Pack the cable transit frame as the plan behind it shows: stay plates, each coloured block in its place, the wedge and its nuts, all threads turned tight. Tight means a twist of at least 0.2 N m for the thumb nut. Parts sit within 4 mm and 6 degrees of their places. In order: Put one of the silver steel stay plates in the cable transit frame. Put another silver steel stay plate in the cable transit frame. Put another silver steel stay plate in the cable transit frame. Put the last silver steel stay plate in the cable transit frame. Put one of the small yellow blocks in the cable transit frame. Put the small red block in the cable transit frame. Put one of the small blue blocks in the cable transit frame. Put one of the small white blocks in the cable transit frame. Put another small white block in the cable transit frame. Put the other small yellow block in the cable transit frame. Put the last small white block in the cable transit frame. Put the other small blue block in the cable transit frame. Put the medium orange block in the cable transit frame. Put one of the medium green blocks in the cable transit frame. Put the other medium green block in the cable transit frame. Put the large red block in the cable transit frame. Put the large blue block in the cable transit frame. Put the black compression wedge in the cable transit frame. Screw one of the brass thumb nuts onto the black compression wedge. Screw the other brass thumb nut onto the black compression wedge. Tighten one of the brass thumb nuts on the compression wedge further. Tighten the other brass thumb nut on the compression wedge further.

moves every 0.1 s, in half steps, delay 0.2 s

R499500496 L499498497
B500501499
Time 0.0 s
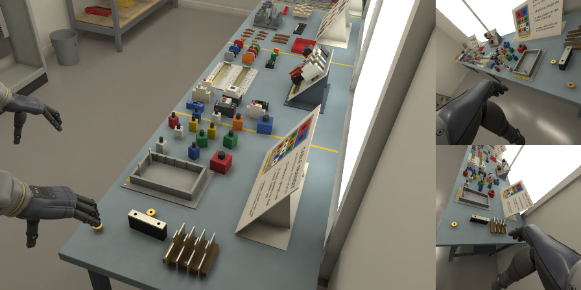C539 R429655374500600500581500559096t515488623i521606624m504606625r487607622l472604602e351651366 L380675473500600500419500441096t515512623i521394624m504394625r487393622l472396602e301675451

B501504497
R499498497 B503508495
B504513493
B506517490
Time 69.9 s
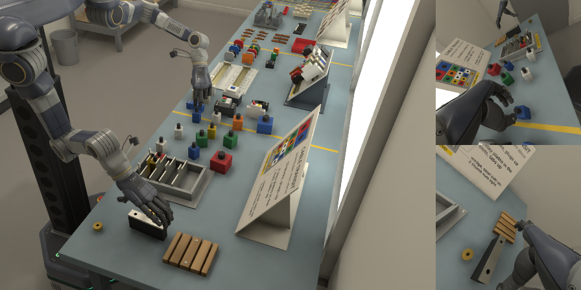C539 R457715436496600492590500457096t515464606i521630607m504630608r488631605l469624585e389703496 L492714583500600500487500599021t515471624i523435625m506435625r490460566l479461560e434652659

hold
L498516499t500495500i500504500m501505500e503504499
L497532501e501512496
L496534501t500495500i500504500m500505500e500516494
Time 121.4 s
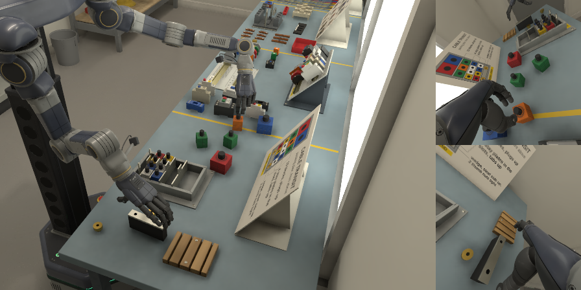C539 R457715436496600492590500457096t515464606i521630607m504630608r488631605l469624585e389703496 L534714573500600500499500600025t515473624i524434625m506433625r490460566l479461560e466663627

L496534501t500495500i500504500m500505500
L498526499t500495500i500504500m500505500
L496514499t500495500i500504500m500505500
L496504499t500498500i500505500m500505500
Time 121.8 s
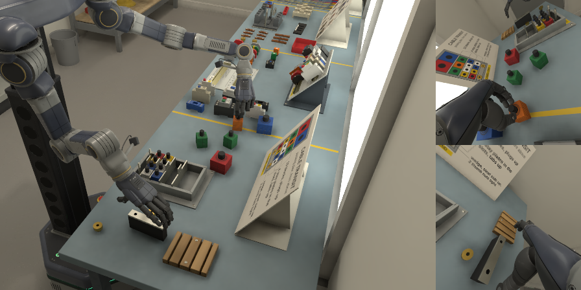C539 R457715436496600492590500457096t515464606i521630607m504630608r488631605l469624585e389703496 L534721573500600500499500600014t515468625i524438625m506439625r490460566l479461560e465666625

Lt500498499i499500500m500501499
Lt500493497i499501499m500502498r500500499l500500499
L497496501t501488496i499503498m500504497r500500497l500500497
L497478501l501500497
L498452499i499505498m499505498r500500497
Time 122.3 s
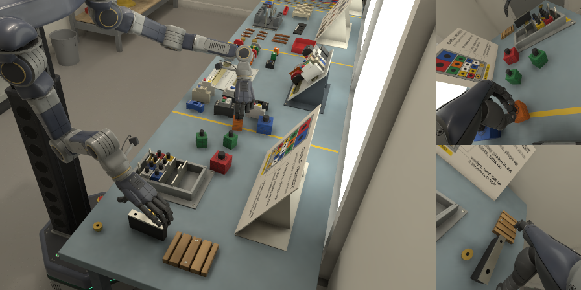C539 R457715436496600492590500457096t515464606i521630607m504630608r488631605l469624585e389703496 L534722573500600500499500600012t515467624i523440625m507441625r490460566l479461559e465666625

L495424496i499505499r500500497l501499498e510470514
L489408490l500500498e511464517
L476414472500502500500r500500497l500500498e508472514
L461430450500504500500r500500497l500500498e504484506
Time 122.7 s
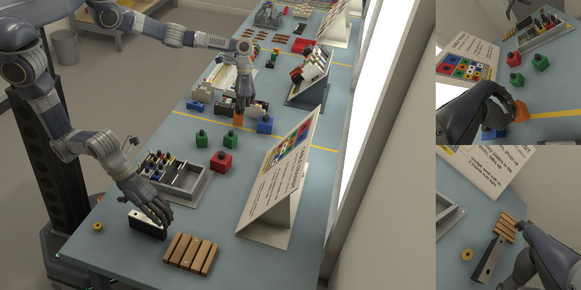C539 R457715436496600492590500457096t515464606i521630607m504630608r488631605l469624585e389703496 L533710572500600500499500600011t515466624i524440625m506441625r490460562l479460556e466661629

L449456435500506500500e503496499
L441480423500506500500r500499497l500499498e502508490
L438494420499506502500e501516485
L438496420497508501500e505514481
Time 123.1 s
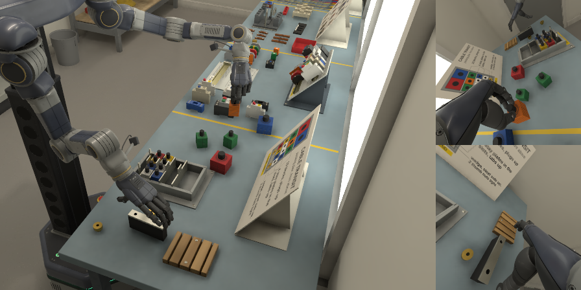C539 R457715436496600492590500457096t515464606i521630607m504630608r488631605l469624585e389703496 L523697559500600501503499600011t515466624i524440625m506441625r490460559l479460553e466660629

L438498420498508499500r500499499l500499499e508510477
L438498420500506500500e510508474
L438498420500506500500e514506469
L438498420500508500500r499499499e515506465
